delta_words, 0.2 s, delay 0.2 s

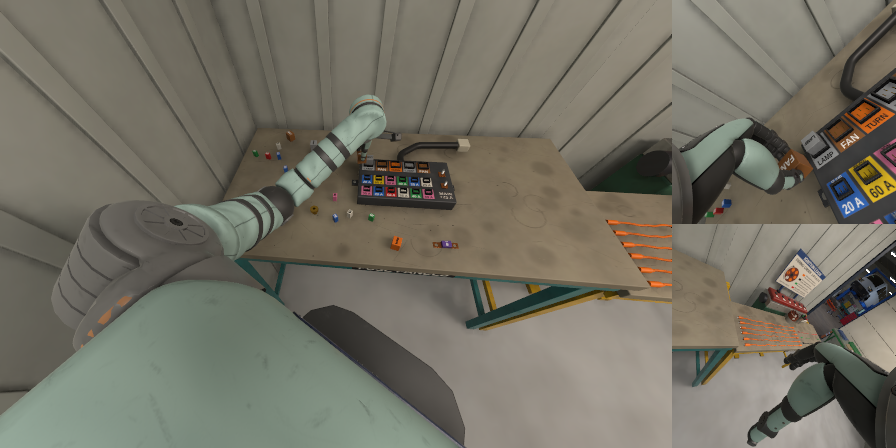R 583 199 -62, 0 100 0, 87 0 50, 81, tips 13 -10 103, 18 89 104, 3 90 105. L 69 465 569, -1 100 0, 4 0 -100, 18, tips 14 -22 104, 17 -54 105, 4 -53 105. Base. Camera 575, -2 83 55, 100 3 0

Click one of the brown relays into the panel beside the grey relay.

R right 0 tipaway 0 L right 68 down 8 away 26 cw 7 close 14t502479493i500514495m500508497 B500500500
